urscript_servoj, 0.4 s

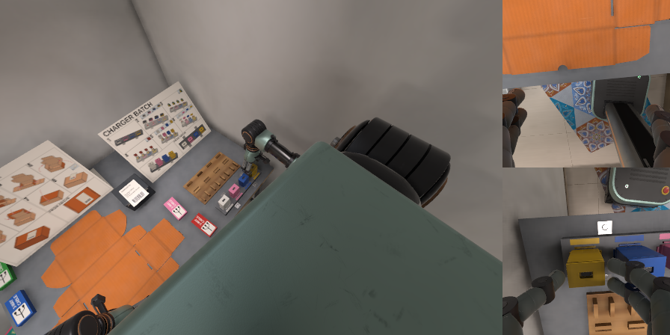R joints -2 22 97 24 -94 -95, 406 -350 85, 0 3 -100, -14 99 3, 45, tips 0 -32 145, 12 31 147, -12 31 147. L joints -30 14 133 13 -102 100, 250 269 141, 0 0 -100, 0 -100 0, 126, tips 0 75 145, 12 -74 147, -12 -74 147. Torso joints 870. Base. Camera 99 -47 817, 36 -35 -86, -69 -72 0
servoj([-0.0389, 0.3903, 1.6924, 0.4186, -1.6435, -1.6653]) # right
rq_move(163) # right
set_thumb([0.000, -0.032, 0.145]) # right
set_index([0.012, 0.031, 0.147]) # right
set_middle([-0.012, 0.031, 0.147]) # right
servoj([-0.5288, 0.2525, 2.3289, 0.2221, -1.7817, 1.7470]) # left
rq_move(0) # left
set_thumb([0.000, 0.075, 0.145]) # left
set_index([0.012, -0.074, 0.147]) # left
set_middle([-0.012, -0.074, 0.147]) # left
set_torso([0.870])
set_base([0.000, 0.000, 0.0000])

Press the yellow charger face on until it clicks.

servoj([-0.0376, 0.4333, 1.7167, 0.4409, -1.6629, -1.6602]) # right
rq_move(151) # right
set_thumb([0.000, -0.034, 0.145]) # right
set_index([0.012, 0.034, 0.147]) # right
set_middle([-0.012, 0.034, 0.147]) # right
servoj([-0.5279, 0.2498, 2.3288, 0.2197, -1.7831, 1.7451]) # left
set_base([0.000, 0.000, -0.0005])
